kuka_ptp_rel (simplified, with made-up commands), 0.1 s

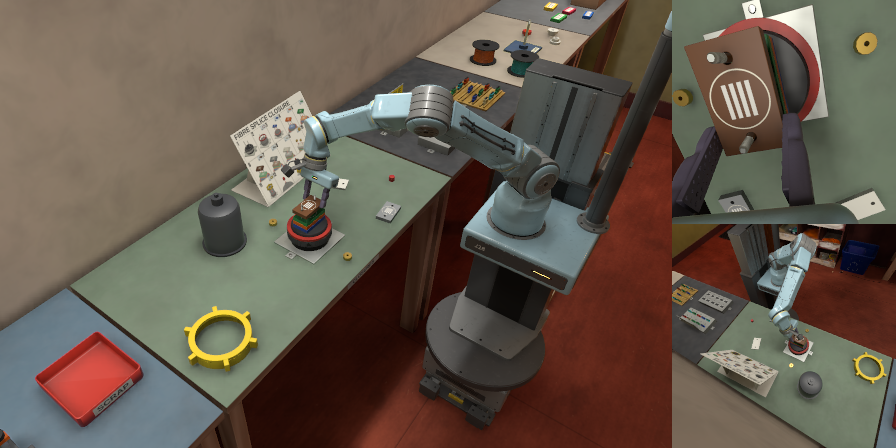R joints 31 51 -48 89 45 72 59, 417 -487 132, 33 0 -94, -1 -100 0, 49. Torso joints 517. Camera 1303 264 1040, -61 -45 -66, -60 80 0

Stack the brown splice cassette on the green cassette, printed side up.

PTP_REL {A1 0.16, A2 0.40, A3 0.26, A4 0.11, A5 0.54, A6 -0.41, A7 -0.28}
GRIP(40.5)
